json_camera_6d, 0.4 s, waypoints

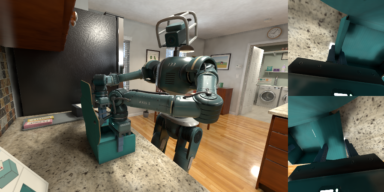R -224 126 703, 2 99 10, -56 -7 83, 54. L -101 208 527, -4 98 18, -56 -17 81, 8. Base. Camera 1266, 3 -98 -19
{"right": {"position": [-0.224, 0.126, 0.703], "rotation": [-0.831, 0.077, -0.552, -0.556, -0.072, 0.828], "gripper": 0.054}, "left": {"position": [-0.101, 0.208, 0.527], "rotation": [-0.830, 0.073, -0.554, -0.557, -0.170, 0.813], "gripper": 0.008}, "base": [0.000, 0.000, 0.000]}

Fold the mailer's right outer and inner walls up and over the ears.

{"right": {"position": [-0.217, 0.139, 0.692], "rotation": [-0.830, 0.078, -0.552, -0.557, -0.139, 0.819], "gripper": 0.050}, "left": {"position": [-0.099, 0.219, 0.527], "rotation": [-0.828, 0.081, -0.555, -0.560, -0.154, 0.814], "gripper": 0.000}, "base": [0.000, 0.000, 0.000]}
